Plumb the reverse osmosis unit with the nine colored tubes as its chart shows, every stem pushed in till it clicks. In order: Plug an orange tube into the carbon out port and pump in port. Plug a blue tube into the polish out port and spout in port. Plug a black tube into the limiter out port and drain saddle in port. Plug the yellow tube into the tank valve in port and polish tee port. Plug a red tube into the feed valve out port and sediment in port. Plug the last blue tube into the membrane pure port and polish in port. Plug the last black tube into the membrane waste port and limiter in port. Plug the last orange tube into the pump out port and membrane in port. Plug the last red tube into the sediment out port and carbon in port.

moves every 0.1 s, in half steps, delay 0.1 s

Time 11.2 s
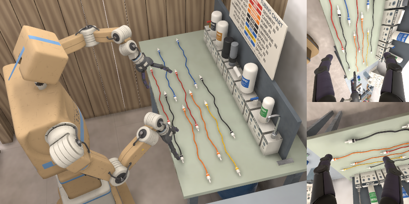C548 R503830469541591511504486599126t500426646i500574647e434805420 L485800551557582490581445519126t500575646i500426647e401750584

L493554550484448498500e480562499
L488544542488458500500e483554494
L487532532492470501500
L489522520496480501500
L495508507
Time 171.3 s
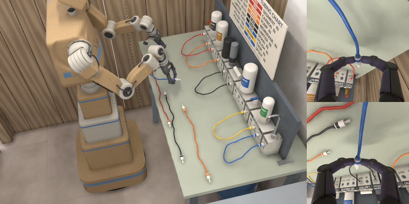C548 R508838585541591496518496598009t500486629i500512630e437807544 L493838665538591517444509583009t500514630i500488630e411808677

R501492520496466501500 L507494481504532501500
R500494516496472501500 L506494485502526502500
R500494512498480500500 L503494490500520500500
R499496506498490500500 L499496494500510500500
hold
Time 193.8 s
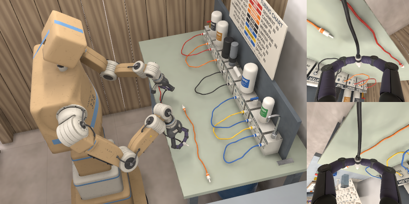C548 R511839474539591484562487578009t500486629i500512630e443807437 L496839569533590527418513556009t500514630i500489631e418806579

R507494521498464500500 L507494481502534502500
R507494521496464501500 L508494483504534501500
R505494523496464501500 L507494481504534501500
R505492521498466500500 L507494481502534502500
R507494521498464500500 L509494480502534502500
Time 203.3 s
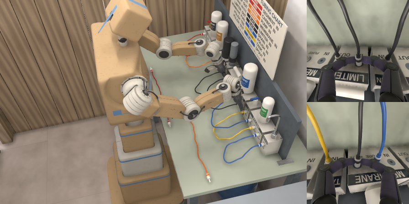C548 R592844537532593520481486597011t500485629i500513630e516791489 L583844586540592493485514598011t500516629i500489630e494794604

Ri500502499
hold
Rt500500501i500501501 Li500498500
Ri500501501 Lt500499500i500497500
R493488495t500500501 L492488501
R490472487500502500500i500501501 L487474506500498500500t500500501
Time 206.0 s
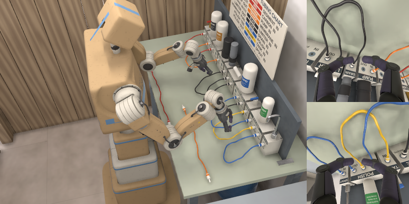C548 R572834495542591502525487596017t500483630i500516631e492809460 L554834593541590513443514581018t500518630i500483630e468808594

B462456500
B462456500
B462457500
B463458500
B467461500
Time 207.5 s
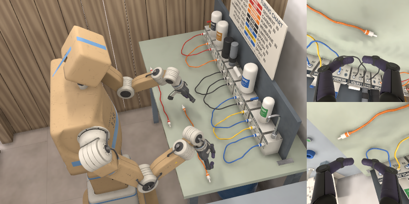C548 R543834445542591502525486596017t500483630i500516631e464808413 L525834544541590513443514581018t500518630i500483630e440808547

hold
hold
R496500499500508500500t500495501i500505500 L496500501500492500500t500504500i500496500
R495502497500516500500 L494502501500484500500
R495506495502524500500t500497500 L492506503498476500500
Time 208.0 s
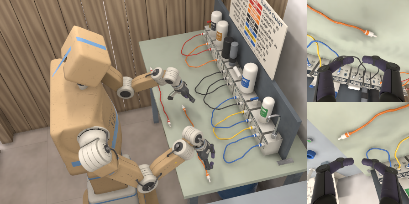C548 R543834445542591502526486596017t500483630i500516631e465808412 L525834543540590514442514580018t500518630i500483630e440808547

R493508493502530500500 L492508503498468498500
R493508495502534502500 L492508503498464498500
R493508495502534502500 L490510501498464500500
R493510495502534502500 L490510501498464500500
R493510493502534500500 L492508503498466500500
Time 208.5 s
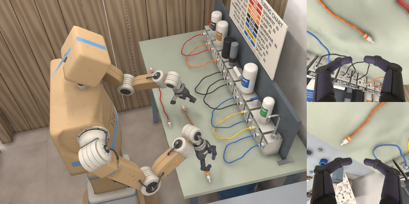C548 R541837443540591491553485584026t500479630i500521631e467807409 L523837544535591524421515559026t500522630i500480630e442807551

R493510493502534500500 L492510503496466501500
R493510495502534502500 L490510503496464501500
R493508495502534502500 L490508501498464500500
R493508495502534500500 L490510503498466500500
R493508493502534500500 L492510503498466500500
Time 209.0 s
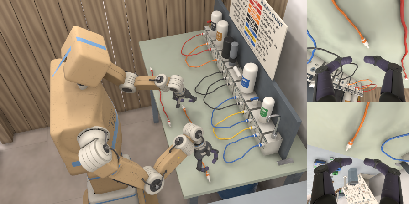C548 R540841442535592480577484562026t500479630i500521631e471804409 L521841545525592532406516529026t500522630i500479630e445804552

R493510493502534502500 L492510503498464500500
R493514495503532504500 L492512503498466500500
R493518495501532504500 L490516501499466504500
R495526495497532510500 L490528501497468510500
R495536495498528514500 L494536503496470515500
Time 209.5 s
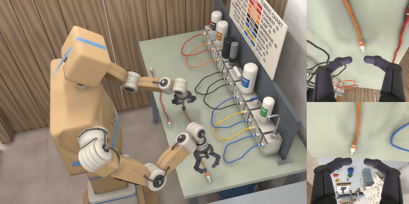C548 R539845440526593473591485538026t500479630i500521631e473802412 L519845546514592536401515500026t500522630i500479630e449801550

R495532497498522514500 L494532503496478513500
R495524497497516510500 L494522501497484510500
L494510501
R496500499 L496500499
R496498499502500500500
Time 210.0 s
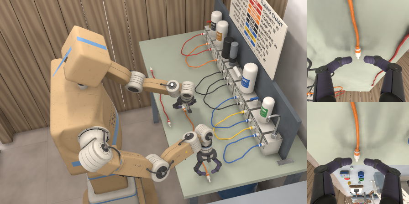C548 R538853439509594466598496517026t500479630i500521631e476798419 L518853547495594534403503477026t500522630i500479630e454797545

hold
R498496500500500500500
hold
R498498498t500502500i500499500 L496500501t500498500
R498510498500500502500i500498500 L496512499498500502500t500496499i500503499
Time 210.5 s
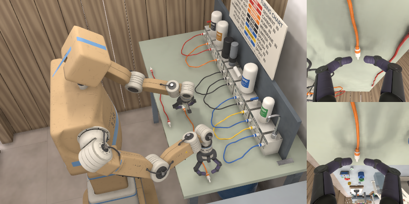C548 R537853439509594467599497517026t500479630i500521631e476798419 L517853547496594535403504478026t500522630i500479630e454797545

R500524498499500504500t500501500 L498524498497498505500t500499500i500500501
R500526498499498504500 L500524498499498504500t500498499i500503499
R498522498 L498520498499500504500t500501501i500500501
R496514499500500502500 L496514499
R496508499 L496508499
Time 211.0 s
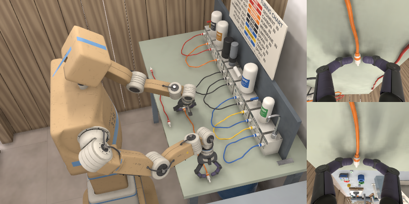C548 R538859439506594466598500517022t500480630i500519631e477796421 L518859547492594533403500477021t500519629i500481630e456795542

hold
hold
Rt500504500i500495500 Lt500496501i500504501
L496502501
Li500504501
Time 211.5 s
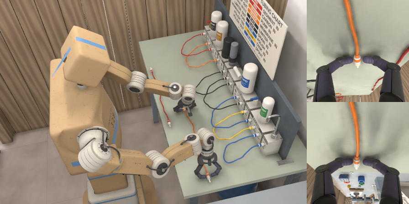C548 R538860438506594466599500517022t500481630i500519630e477796422 L518860547492594533403499477021t500519630i500481630e456794542

Rt500503501i500496501 Lt500497501i500504501
Ri500496501 Li500504501
Rt500500499i500497499 Lt500500499i500503499
Rt500505496i500489493 Lt500495496i500511494
Rt500510493i500482488 Lt500490493i500518488
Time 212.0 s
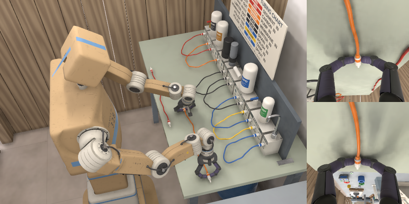C548 R538860439506594466599500517012t500485630i500513631e477796422 L518860546492594533403500477012t500514630i500486630e456794542

Rt500511494 L494498501t500488493i500519488
R496486501500498498500i500485492 L494486499502502498500t500488494i500519489
R496470501501496496500t500506498i500490496 L496472499501504496500t500489495i500517491
R496448501502490488500i500492497 L496450499503510490500t500493497i500512494
R494436501504482483500i500490495 L495434497504520483500t500496498i500508496
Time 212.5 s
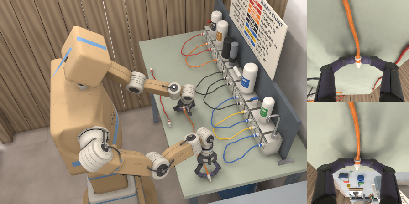C548 R538858439508594467598499519009t500486629i500511629e477797420 L518858546494594533402501478009t500513628i500488629e455796543

R492440503504474485500t500508496i500488493 L495440495502528486500t500495497i500510495
R495452505503468492500t500509495i500486491 L497454494501532490500t500493496i500512494
R499466508499466496500t500510494i500484490 L501468494501534496500t500491495i500514492
R499476508500464498500t500509495i500485491 L503476492502536498500t500490494i500516490
R497478508500464500500t500505497i500490495 L501478492500536500500t500491495i500515492
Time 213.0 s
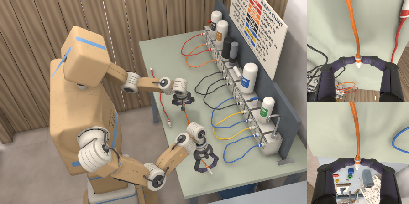C548 R537845440525593474590488542009t500486629i500511629e472803412 L518845545513593534401512504009t500514629i500488629e448802550

R497478508500464500500 L499476492500536500500t500495497i500509495
R497480510500464500500t500507496i500488493 L499480492500536500500t500495498i500508496
R498482512498464500500t500505497i500491495 L503482490502536502500t500494497i500509495
R496488517496464503500 L504488485502536502500t500494497
R497492521496464503500 L506492483502536502500i500508496
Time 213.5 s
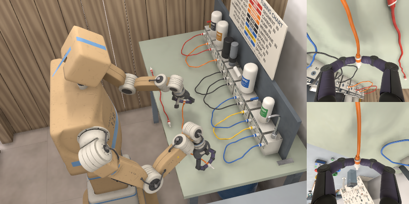C548 R538840443533593483570488570009t500486629i500511630e469805411 L519840542524593528408512537010t500514629i500488630e444805550

R497492521496464501500 L505494481505536503500
R499492520496466501500 L505492481505536503500
R499494520496466501500 L506494483502536502500
R497494523496464501500 L506494483502536502500
R497494523496464503500 L503494481505536503500
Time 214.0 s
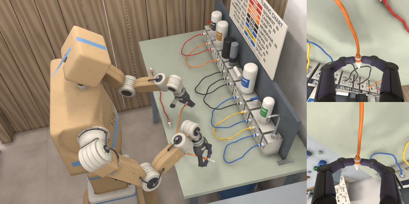C548 R538838449536593491543492590009t500486629i500511630e468806414 L521838538530593522426508567010t500514629i500488630e443806547

R497494523496464503500 L505494481505536503500
R499494520496466501500 L505494481504534501500
R499494520496466501500 L505494481502534502500
R497494521494464501500 L506494483503536504500
R497494521496466501500 L506494483505534503500
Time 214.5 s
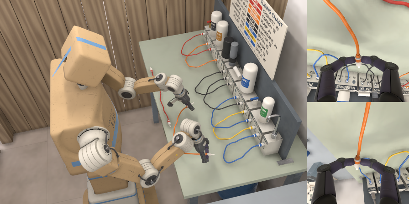C548 R538838456535593500510496599009t500486629i500511630e466806418 L524838532534593514453504588010t500514629i500488630e444806543

R498494516496472501500 L504494485504528501500
R497494510498480500500 L501494490502520502500
L499496494500510500500
R498498500500498500500
R498498500 L498496500500500500500
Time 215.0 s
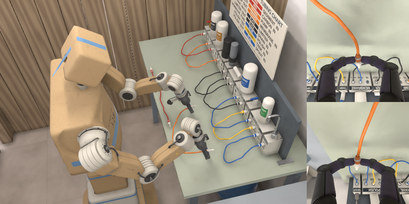C548 R538837460534594505488499599009t500486629i500511630e466806422 L525837529535593509474501597010t500514629i500488630e445805540

hold
hold
B502504500
B507512500
B512520500
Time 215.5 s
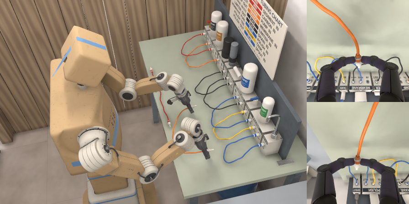C548 R538837460535594505488499599009t500486629i500511630e466805422 L525837529535593509474500597010t500514629i500488630e445805540

B517528500
B522536500
B525542500
L496498501 B528548500
B531552500
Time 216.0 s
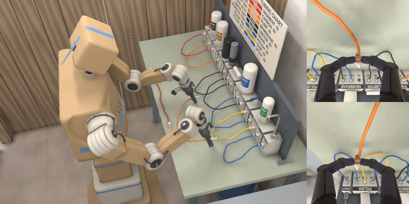C548 R545837479534594505488499599009t500486629i500511630e473805441 L532837548534593509474500596010t500514629i500488630e452805559

B534557501
B535559501
B535559500
B534557500
R495496497500498500500 B534556500
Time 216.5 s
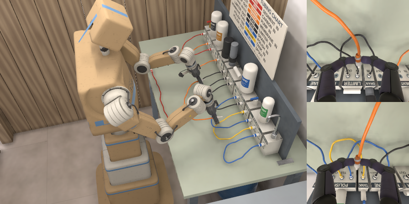C548 R557837513534594505488499599009t500486629i500511630e485805474 L545837582534594509474501596010t500514629i500488630e464805592

Lt500495498i500509495 B532553500
B529549501
B526543501
B522537500
B517529500
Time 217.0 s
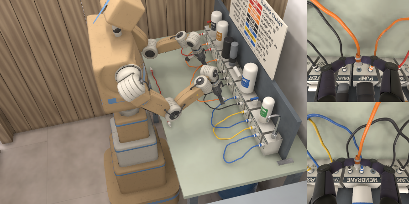C548 R568837543534594505487500599009t500486629i500511630e497805504 L556837612534593509474501596010t500514630i500488630e475805622

B513521500
B507512500
hold
hold
hold
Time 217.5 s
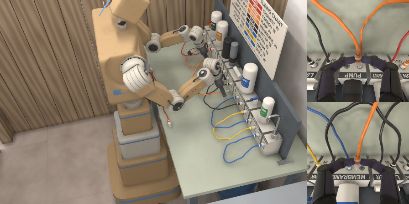C548 R572837554534594505487500599009t500486629i500511630e500806515 L559837623534593509474501596010t500514630i500488630e479805633

hold
hold
hold
hold
hold
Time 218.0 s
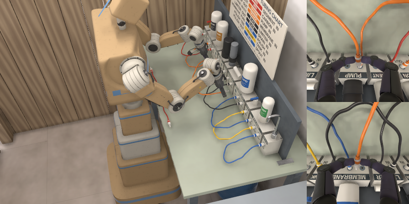C548 R572837553534594505487500599009t500486629i500511630e501805515 L559837622534593509474501596010t500514630i500488630e479805633

hold
hold
hold
hold
hold
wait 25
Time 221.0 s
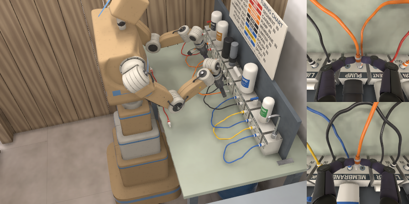C548 R572837553534594505487499599009t500486629i500511630e500805515 L559837622534593509474501596010t500514630i500488630e479805633

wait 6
R500498500 L500498498
R509504509500496502500 L515498492500504502500
R521512517499494504500 L532502483500508502500
R530520524499492504500t500506497i500490494 L542516470499514504500t500494497i500510494
R534524525499492504500t500508497i500488493 L541526464499516506500t500492496i500512493
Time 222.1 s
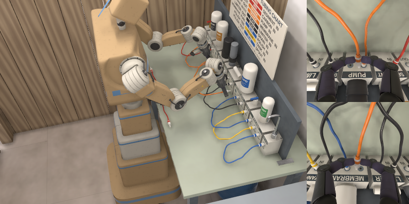C548 R575839555532594505484500599009t500486629i500511630e503803516 L563838620534594508476500597010t500514630i500488630e482802633

R523522517t500509496i500486491 L527526474499512504500t500491495i500514491
R509514507t500510495i500484490 L512520486t500490494i500516490
R502504500t500511493i500482488 L503508495t500489493i500518488
R498500498t500508496i500486492 Li500517489
Rt500505498i500491495 Lt500493496i500511493
